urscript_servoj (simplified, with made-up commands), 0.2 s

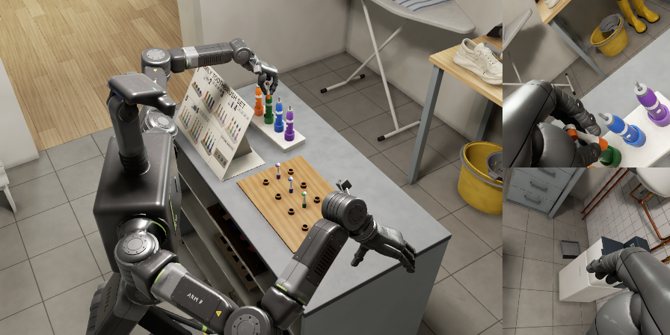R joints 93 44 -65 91 -114 90 -139, 559 -234 390, 0 0 -100, 100 0 0, 96, tips 15 -12 123, 21 106 124, 4 106 125, -13 107 122, -28 104 102. L joints 61 99 -69 79 92 -47 6, 362 703 222, 0 0 -100, -91 -41 0, 4, tips 15 -36 124, 24 -56 126, 6 -54 125, -10 -43 56, -22 -42 51. Torso joints 385. Base. Camera 255 -985 1398, 1 73 -68, 100 -4 -3
right: servoj([1.6183, 0.7655, -1.1293, 1.5842, -1.9925, 1.5747, -2.4200])
right: rq_move(0)
right: set_thumb([0.015, -0.012, 0.123])
right: set_index([0.021, 0.106, 0.124])
right: set_middle([0.004, 0.106, 0.125])
right: set_ring([-0.013, 0.107, 0.122])
right: set_little([-0.028, 0.104, 0.102])
left: servoj([1.0686, 1.7328, -1.1997, 1.3709, 1.6130, -0.8146, 0.0964])
left: rq_move(246)
left: set_thumb([0.015, -0.036, 0.124])
left: set_index([0.024, -0.056, 0.126])
left: set_middle([0.006, -0.054, 0.125])
left: set_ring([-0.010, -0.043, 0.056])
left: set_little([-0.022, -0.042, 0.051])
set_torso([0.385])
set_base([0.000, 0.000, 0.0000])

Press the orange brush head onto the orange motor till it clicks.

left: servoj([1.0907, 1.6874, -1.1684, 1.1505, 1.7158, -0.8801, -0.1179])
left: rq_move(255)
left: set_thumb([0.018, -0.052, 0.118])
left: set_index([0.021, -0.044, 0.121])
left: set_middle([0.006, -0.048, 0.122])
left: set_ring([-0.010, -0.044, 0.055])
left: set_little([-0.021, -0.041, 0.052])
set_base([0.000, 0.000, 0.0001])
